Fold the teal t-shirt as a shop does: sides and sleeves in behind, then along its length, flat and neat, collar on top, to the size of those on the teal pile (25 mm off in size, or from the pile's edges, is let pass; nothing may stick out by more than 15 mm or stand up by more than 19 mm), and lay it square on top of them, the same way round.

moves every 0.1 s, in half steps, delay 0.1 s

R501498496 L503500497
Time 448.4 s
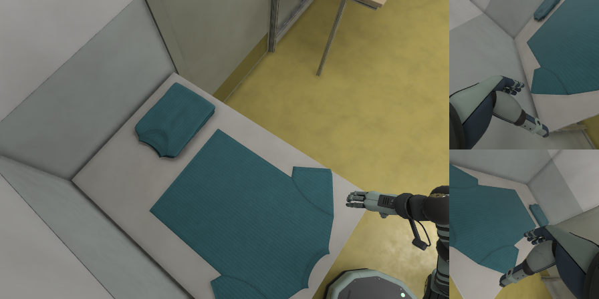C568 R583710278501600500409501541080t513490603i518589604m503590605r489590602e642718248 L520729182499600500592501460081t513510603i518411604m503411605r489410602e589717141

B500498501
B500492503
R503500500 L501498499 B499484505
B498476507
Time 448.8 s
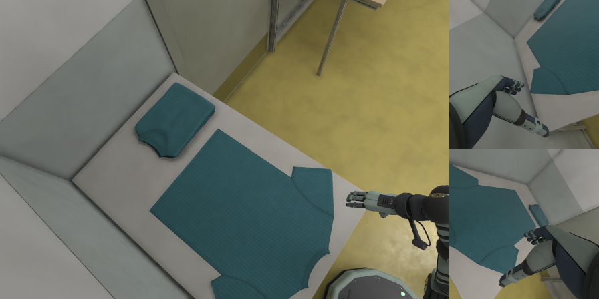C568 R583709279501600500408501540080t513490603i518589604m503590605r489590602e642718249 L520730183500600501592501460081t513510603i518411604m503411605r489410602e590717142

B498468510
B498461512
B498455514
B498449516
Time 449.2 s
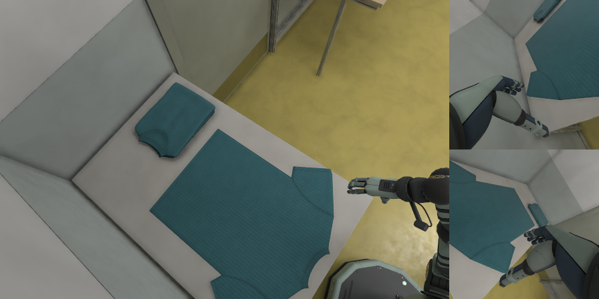C568 R586710290501600500407501537080t513490603i518589604m503590605r489590602e646718261 L527729192500600501593501463081t513510603i518411604m503411605r489410602e596717152

B498444518
B498440519
B498437520
B497435521
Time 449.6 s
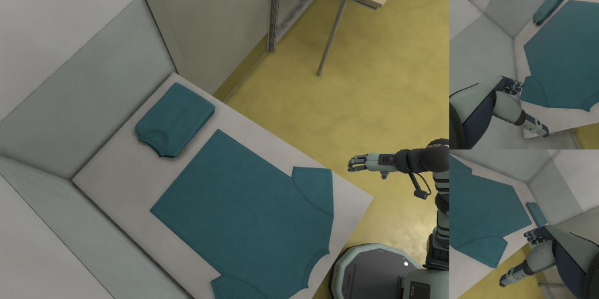C568 R590710309501600500405501532080t513490603i518589604m503590605r489590602e651718282 L536729208499600500595501468081t513510603i518411604m503411605r489410602e607717171

B497433522
B497432522
B498433521
B498435520
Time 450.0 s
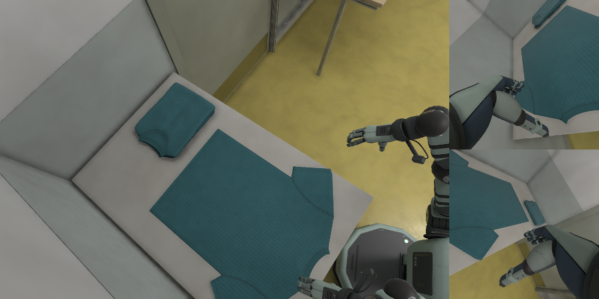C568 R593710332501600500403501526080t513490603i518589604m503590605r489590602e655718309 L546729227499600500597501475081t513510603i518411604m503411605r489410602e619717195

B497437520
B497440519
B498444518
B498450516
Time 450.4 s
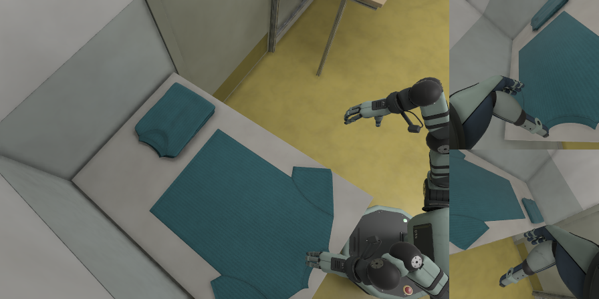C568 R594710353501600500402501520080t513490603i518589604m503590605r489590602e658718333 L553729245499600500598501481081t513510603i518411604m503411605r489410602e629717218

B498456514
B498462512
B498468510
B499476508
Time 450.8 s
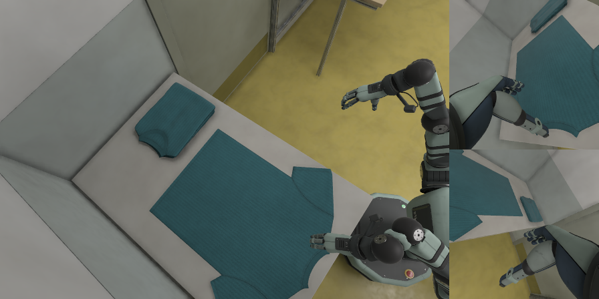C568 R594710366501600500401501516080t513490603i518589604m503590605r489590602e659718351 L558729257499600500599501485081t513510603i518411604m503411605r489410602e635717234

B499484505
B500492503
hold
hold
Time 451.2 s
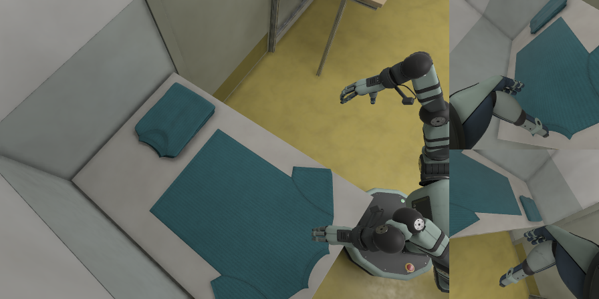C568 R594710371501600500401501514080t513490603i518589604m503590605r489590602e659718358 L559729261499600500599501486081t513510603i518411604m503411605r489410602e637717241

hold
hold
hold
hold
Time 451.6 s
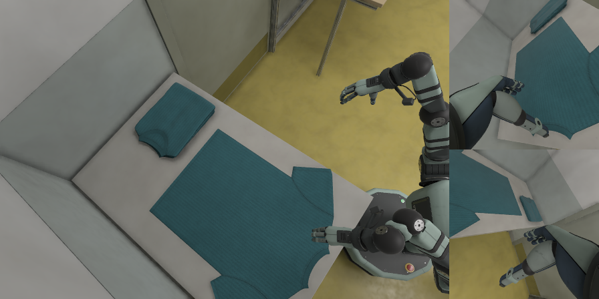C568 R594710371501600500401501514080t513490603i518589604m503590605r489590602e659718358 L559729261499600500599501486081t513510603i518411604m503411605r489410602e637717241

hold
hold
B500493503
B501483508
B502472513
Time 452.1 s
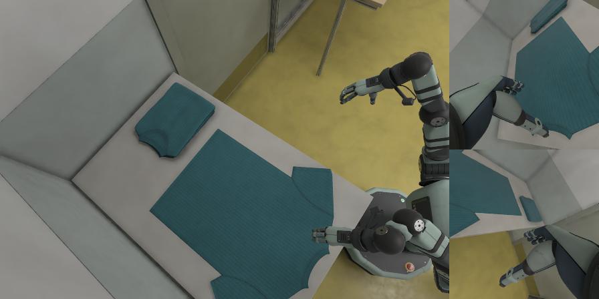C568 R593709371501600501401501514080t513490603i518589604m503590605r489590602e659718359 L559730261499600501599501487081t513510603i518411604m503411605r489410602e637717242

B502462516
B503454520
B504447524
B504441527
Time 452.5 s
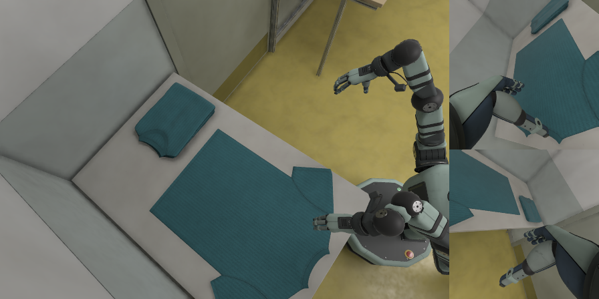C568 R589710384501600500400501508080t513490603i518589604m503590605r489590602e656718373 L562729272499600500600501492081t513510603i518411604m503411605r489410602e640717255

B504439527
B504437528
B504438528
B504441526
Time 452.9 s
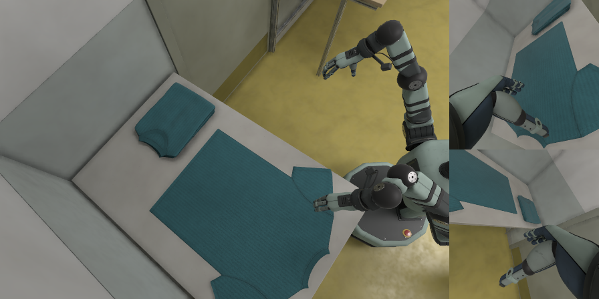C568 R582710402501600500400501500080t513490603i518589604m503590605r489590602e649718396 L564729288499600500600501501081t513510603i518411604m503411605r489410602e643717277

B504447524
B503453522
B502462517
B502471513
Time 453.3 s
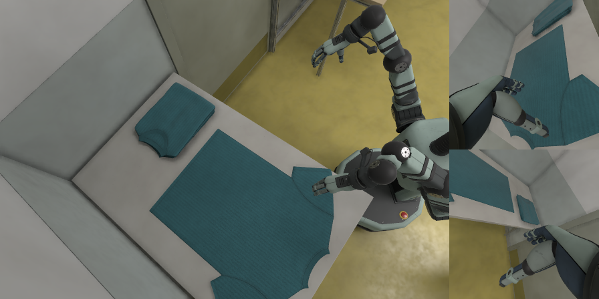C568 R574710416501600500400501493080t513490603i518589604m503590605r489590602e641718416 L564730302499600500600501508081t513510603i518411604m503411605r489410602e645717296

B501483508
B501493503
B502495502
B504488506
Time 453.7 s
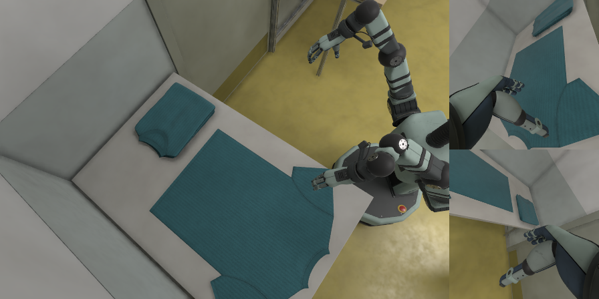C568 R572710420501600500400501490080t513490603i518589604m503590605r489590602e638718423 L564729305499600500599501510081t513510603i518411604m503411605r489410602e645717304

B508479511
B512470515
B515463518
B517456522
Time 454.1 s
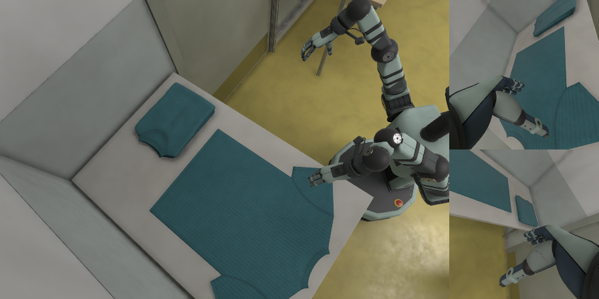C568 R564710425501600501401501487080t513490603i518589604m503590605r489590602e632718429 L561730310499600500599501514081t513510603i518411604m503411605r489410602e642717311

B520450525
B522445527
B523441529
B524438531
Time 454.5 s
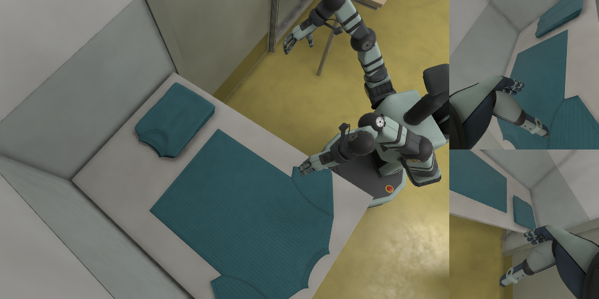C568 R548710436501600501402501479080t513490603i518589604m503590605r489590602e615718445 L553729321499600500598501521081t513510603i518411604m503411605r489410602e634717327

B526436532
B526437532
B525438531
B524440530
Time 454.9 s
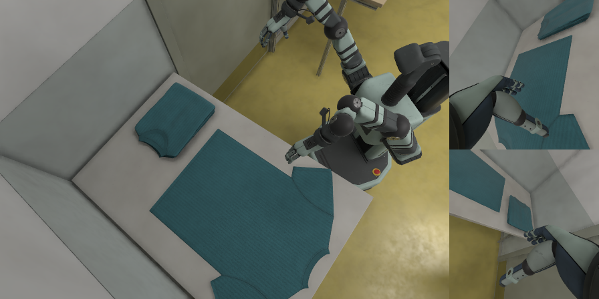C568 R525710448501600501405501470080t513490603i518589604m503590605r489590602e592718463 L542729334499600500595501531081t513510603i518411604m503411605r489410602e622717347

B523444528
B521447527
B518454523
B516461520
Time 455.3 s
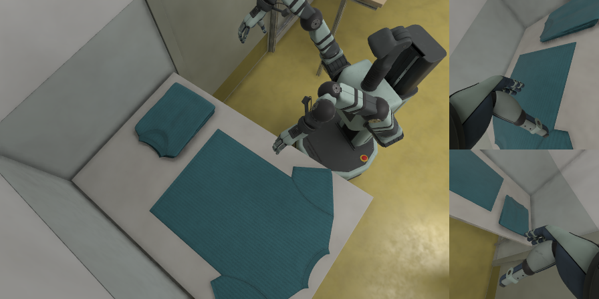C568 R505710456501600500408501462080t513490603i518589604m503590605r489590602e570718477 L531729344500600500592501539081t513510603i518411604m503411605r489410602e610717365

B513467516
B510475513
B506483509
B503492504
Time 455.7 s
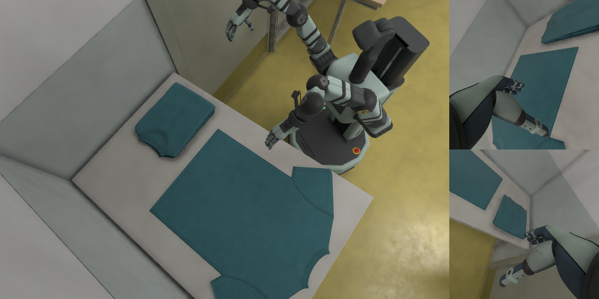C568 R494710460501600501410501457080t513490603i518589604m503590605r489590602e556718485 L525729349499600500590501543081t513510603i518411604m503411605r489410602e602717374

hold
hold
hold
hold
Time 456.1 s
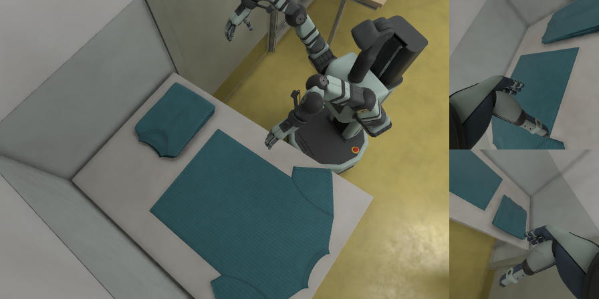C568 R493710460500600501410501457080t513490603i518589604m503590605r489590602e554718486 L525729349499600500590501543081t513510603i518411604m503411605r489410602e601717376

hold
hold
hold
B500499502
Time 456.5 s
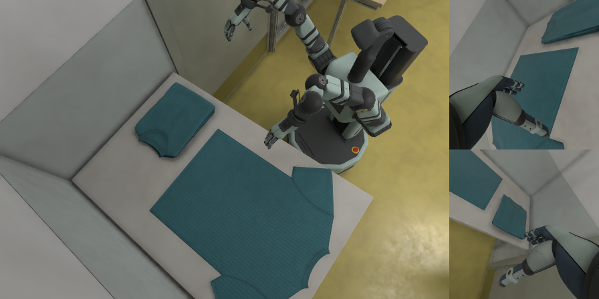C568 R493710460501600501410501457080t513490603i518589604m503590605r489590602e554718486 L525729350499600500590501543081t513510603i518411604m503411605r489410602e601717376

B500494511
B501486525
B503477541
B504470553
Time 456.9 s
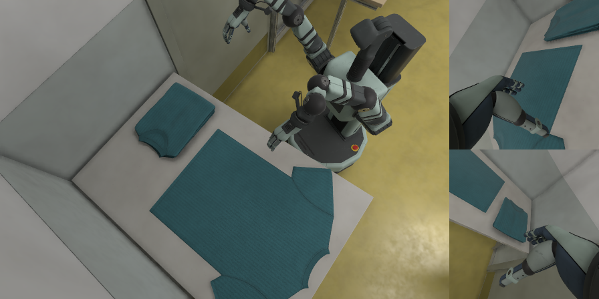C568 R490710456500600501412501452080t513490603i518589604m503590605r489590602e551718485 L528729347499600500588501548081t513510603i518411604m503411605r489410602e602717377

B504466562
B504463568
B505462569
B505463567
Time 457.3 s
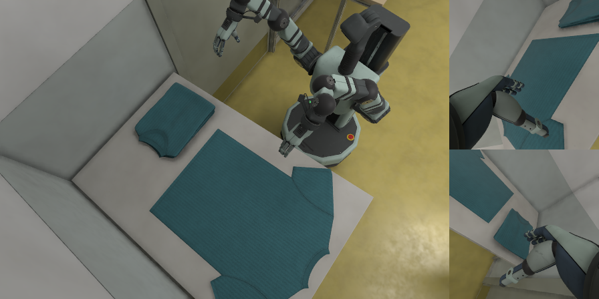C568 R480710441500600501423501436080t513490603i518589604m503590605r489590602e535718482 L538729342499600500577501564081t513510603i518411604m503411605r489410602e605717385

B504467560
B503473549
B502481536
B501489521
